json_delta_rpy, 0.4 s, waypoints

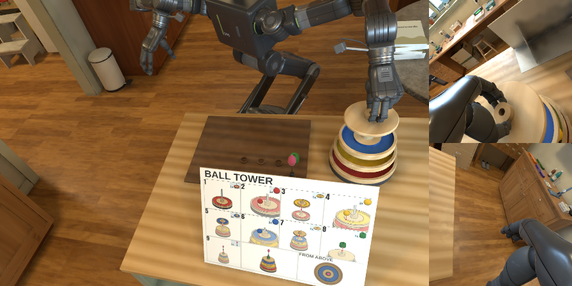R 501 38 262, 0 0 -100, 100 0 0, 96, tips 15 -12 123, 21 106 124, 4 106 125, -13 107 122, -28 104 102. L 261 748 226, 1 0 -100, -69 -73 0, 26, tips 14 -26 124, 23 -68 125, 5 -67 125, -10 -43 56, -22 -42 51. Base. Camera 933 1018 885, -34 -60 -73, -74 65 -19

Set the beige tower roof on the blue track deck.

{"right": {"position": {"x": 0.0, "y": -0.5, "z": 0.1}}, "left": {"position": {"x": -1.2, "y": 3.7, "z": -1.3}, "rotation": {"roll": 0.3, "pitch": 0.3, "yaw": 0.5}, "grip": 0.12, "thumb": {"thumb_x": 2.6, "thumb_y": -25.2, "thumb_z": -8.9}, "index": {"index_x": -1.6, "index_y": 14.1, "index_z": -4.0}, "middle": {"middle_x": 0.1, "middle_y": 11.7, "middle_z": -4.3}, "ring": {"ring_x": -0.2, "ring_y": -0.3, "ring_z": -0.1}, "little": {"little_x": 0.5, "little_y": 0.4, "little_z": 0.3}}, "base": {"forward": 0.1, "left": -0.1, "turn_left": 0.0}}
